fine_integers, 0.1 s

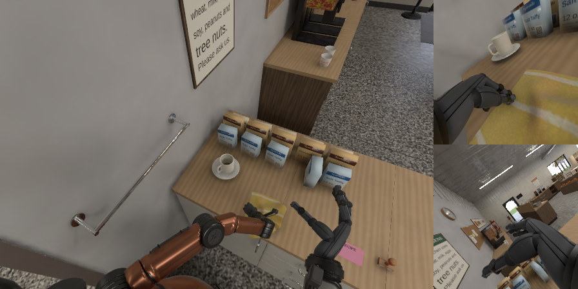R 417 -208 700, 69 72 5, 71 -69 10, 81, tips 13 -10 103, 18 89 104, 3 90 105, -11 90 102. L 607 -25 14, 40 1 -92, -26 -96 -13, 0, tips 13 -41 104, 20 -40 105, 5 -40 104, -8 -36 47. Camera 153 -143 1147, 52 35 -78, 49 -87 -6
41705,-20794,70017,-16811,-8234,-18556,8060,1251,-1033,10330,1776,8897,10428,329,8961,10529,-1056,8988,10218,60733,-2545,1415,-29715,4406,-6222,0,1284,-4070,10426,1971,-4012,10493,508,-4005,10372,-834,-3624,4664

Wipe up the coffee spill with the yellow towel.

41731,-20811,70003,-16807,-8236,-18553,8060,1251,-1032,10330,1776,8897,10428,329,8961,10529,-1056,8988,10219,60733,-2595,1244,-29741,4414,-6214,0,1893,-7714,8066,1440,-2325,9579,295,-2522,9473,-832,-3608,4690
